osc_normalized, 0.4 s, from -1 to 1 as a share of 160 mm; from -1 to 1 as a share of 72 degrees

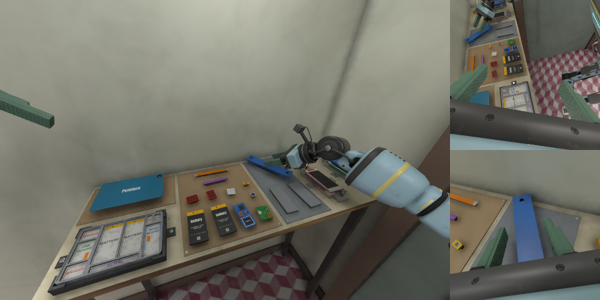R 722 -240 50, 61 57 -55, 69 -72 1, 56. L 404 227 298, 8 -81 -58, -95 12 -29, 110. Base. Camera 226 -9 386, 87 -9 -49, -10 -100 0

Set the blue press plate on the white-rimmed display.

[0.033, 0.039, -0.118, 0.000, 0.000, 0.000, -0.02, 0.000, 0.000, 0.000, 0.000, 0.000, 0.000, -1.00, 0.000, 0.000, 0.000]
